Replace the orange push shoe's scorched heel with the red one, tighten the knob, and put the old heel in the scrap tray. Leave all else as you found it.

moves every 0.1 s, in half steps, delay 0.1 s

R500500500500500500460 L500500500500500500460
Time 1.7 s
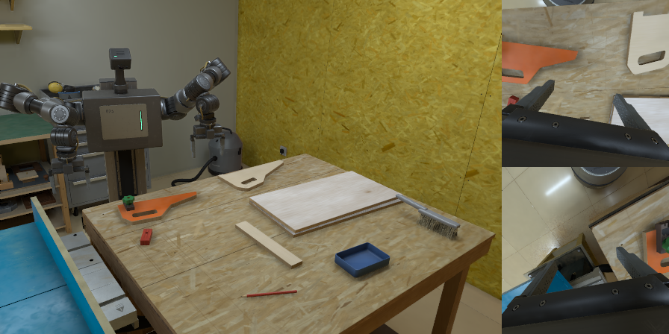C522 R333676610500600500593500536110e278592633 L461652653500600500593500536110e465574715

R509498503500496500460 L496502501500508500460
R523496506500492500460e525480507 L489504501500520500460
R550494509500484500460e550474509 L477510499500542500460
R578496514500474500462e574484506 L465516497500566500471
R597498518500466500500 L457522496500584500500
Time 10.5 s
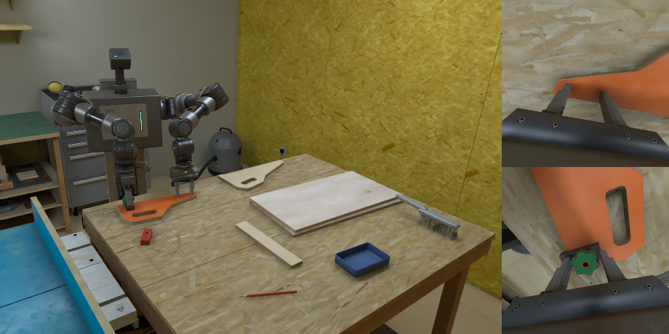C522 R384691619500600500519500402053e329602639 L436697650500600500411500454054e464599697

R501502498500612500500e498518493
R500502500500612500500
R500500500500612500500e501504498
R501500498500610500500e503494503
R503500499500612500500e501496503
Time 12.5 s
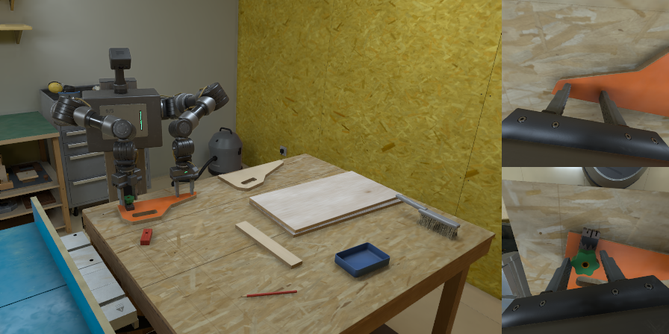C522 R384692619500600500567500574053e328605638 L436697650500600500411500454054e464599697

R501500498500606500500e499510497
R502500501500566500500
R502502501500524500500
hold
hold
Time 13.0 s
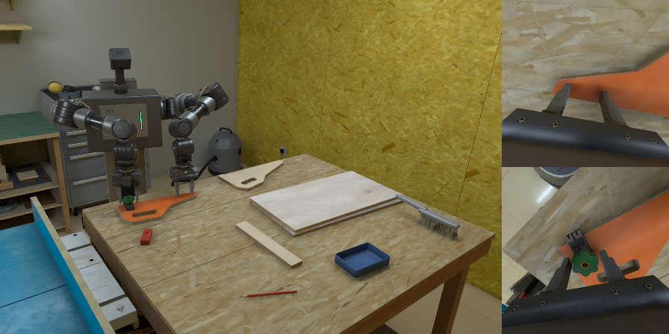C522 R384692619500600500598500522053e328608637 L436697650500600500411500454054e464599697

R501500498
hold
hold
R501500496
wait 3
R500502500500500500483
hold
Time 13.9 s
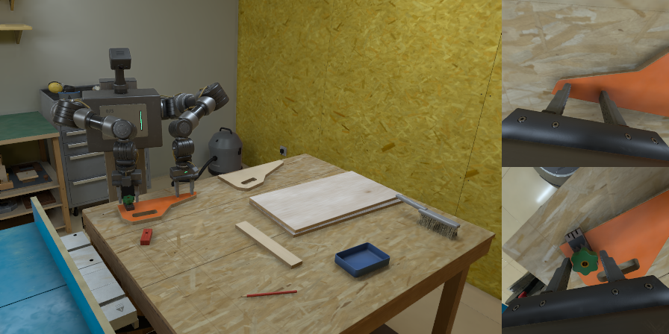C522 R385691619500600500597500522053e328607638 L436697650500600500411500454054e464599697

hold
hold
R501500498500482500500
R501500498500452500500
R501500498502424501504
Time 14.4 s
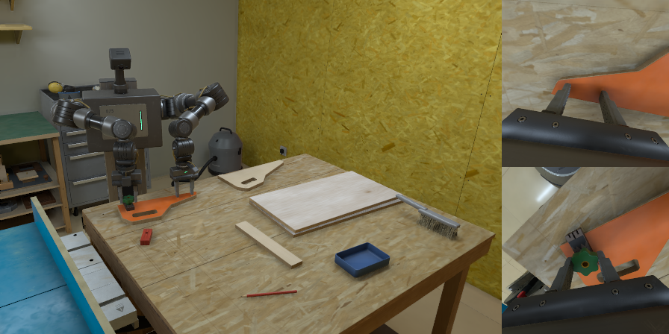C522 R384692619500600500595500532043e328607638 L436697650500600500411500454054e464599697

R501500498502402501500e503476510
R501500498500390500500
R501500498502388501500
R501500498502388501500e509472516
R501500498500388500500
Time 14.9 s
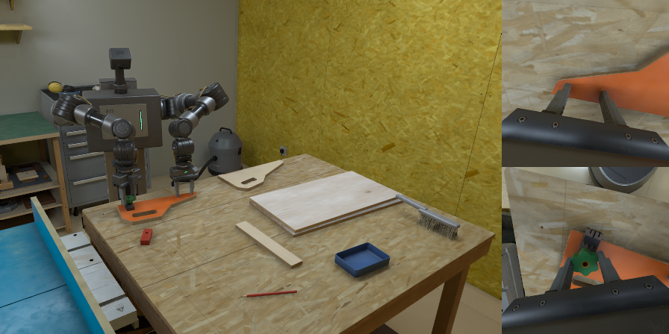C522 R384692619500600500540500592043e329602640 L436697650500600499411500454054e464599697

R501500498499388502500
R501500498499388502500e508488509
R501500498499388502500e503496503
R501500498499388502500e504500501
R501500498499388502500e504500501
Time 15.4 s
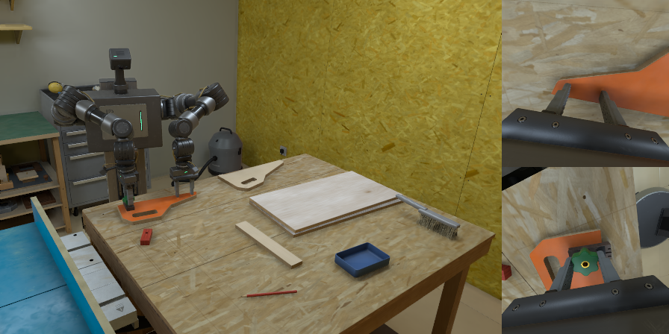C522 R385691619501600500440500580043e330597642 L436697650500600499411500454054e464599697

R501500498499388502500
R501500498499390502500e505498504
R501500498499390502500e503506499
R501500498499386502500e502502501
R501500498497386501500e505496504
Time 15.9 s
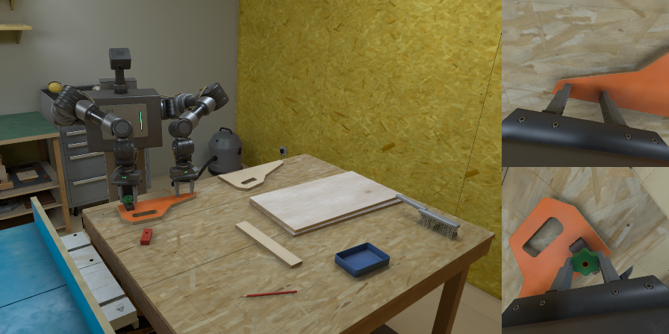C522 R384691619500600501402501479043e330597642 L436697650500600500411500454054e464599697

R501500498497388501500e503496503
R501500498497390501500e502500501
R501500498498388499500e502500501
R503500499498388499500e503496503
R503500499498386499500e501496503
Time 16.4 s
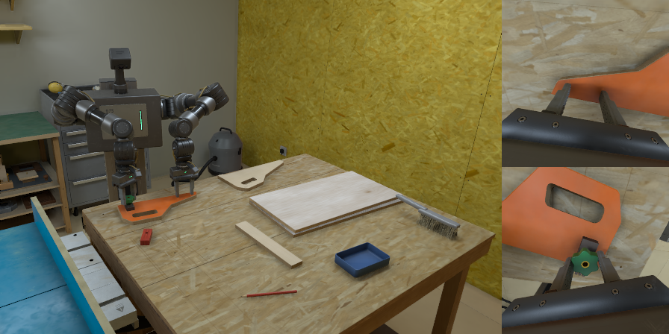C522 R384691619500600501469501405043e330597643 L436697650500600500411500454054e464599697

R503500499498386499500e500500500
R503500499498388499500e498500499
R503500499500388500500e500500500
R503500499500388500500e500500500
R503500499501388498500
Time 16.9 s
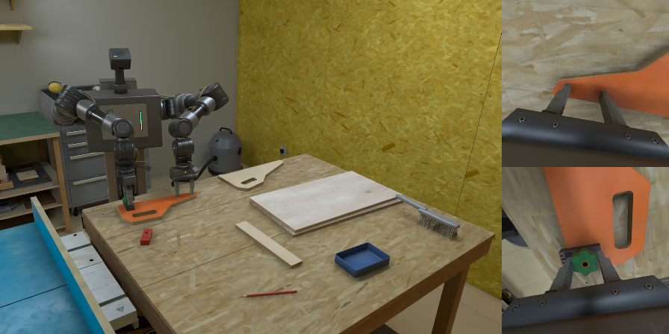C522 R384691619499600500567501426043e331597643 L436697650500600500411500454054e464599697

R503500499500386500500
R502500501500388500500
R502500501501414498500
R502500501500458500500
R502500501500488500500
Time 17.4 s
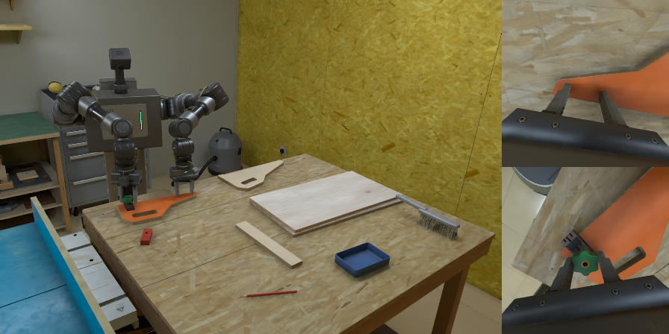C522 R384691619500600500600500503043e332593646 L436697650500600500411500454054e464599697

hold
hold
R503500499501510498510
R503500499501520498500
R503500499500536500500
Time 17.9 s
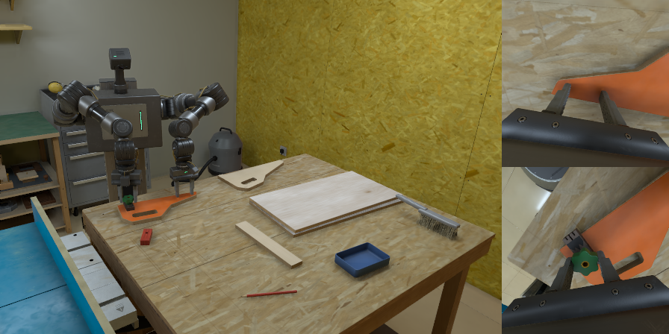C522 R384691619500600500600500507043e332592646 L436697650500600500411500454054e464599697

R501502498500556500500
R498502499501582498500
R500500500501602498500
R501500498500610500500
R501502498500610500500
